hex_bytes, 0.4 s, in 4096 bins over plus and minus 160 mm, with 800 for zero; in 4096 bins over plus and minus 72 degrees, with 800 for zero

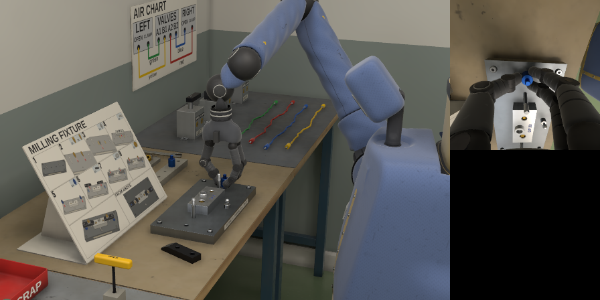R 7 719 1819, 5 100 -1, 94 -5 -34, 9, tips 0 -16 176, 15 16 178, -15 14 178. Base. Camera 766, 1 33 94, 100 -2 0

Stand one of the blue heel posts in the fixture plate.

7FB8007FF7FE7FF80FE3080077881980087881A80087781A800800800
